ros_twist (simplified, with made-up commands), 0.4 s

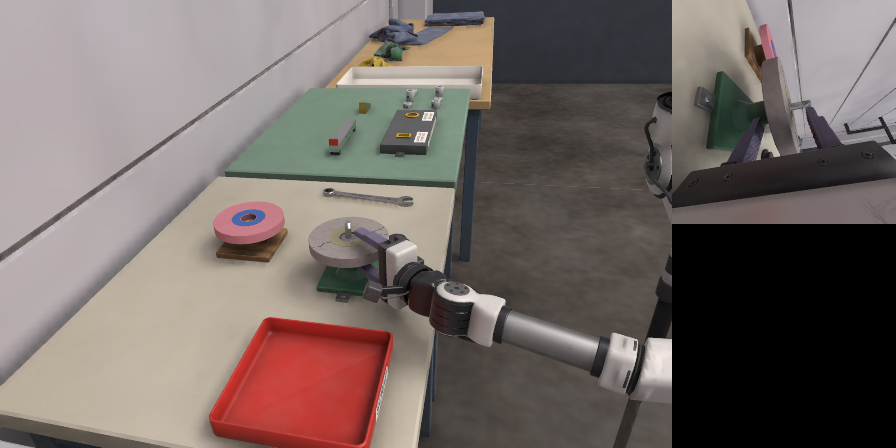R 774 46 945, 65 -76 -2, 1 -2 100, 59. Base. Camera 699 854 1467, 13 -86 -50, -99 -11 -7

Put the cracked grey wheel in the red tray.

twist: {linear: {x: 0.001, y: -0.001, z: 0.000}, angular: {x: 0.00, y: 0.00, z: 0.00}}
gripper: {position: 0.013}
cmd_vel: {linear: {x: 0.000, y: 0.000}, angular: {z: 0.000}}
